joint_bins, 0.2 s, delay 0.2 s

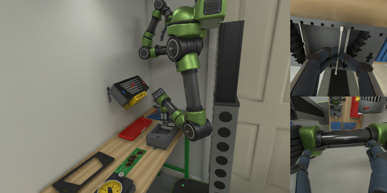R joints 2 80 130 1 111 -1, 253 -229 1514, 0 0 -100, 100 0 0, 126, tips 0 -75 146, 12 74 147, -12 74 147. L joints -41 -21 130 34 -87 131, 243 -4 943, -5 0 -100, -11 -99 0, 0, tips 0 7 145, 12 -7 146, -12 -7 146. Torso joints 708. Base. Camera -54 969 1471, 40 -86 -31, -92 -40 -7

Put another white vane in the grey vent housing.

128 128 128 128 128 128 255 128 128 128 128 128 128 128 128 128 125 128 128 124 128 128 1 128 128 128 128 128 128 128 128 128 128 128 128 128
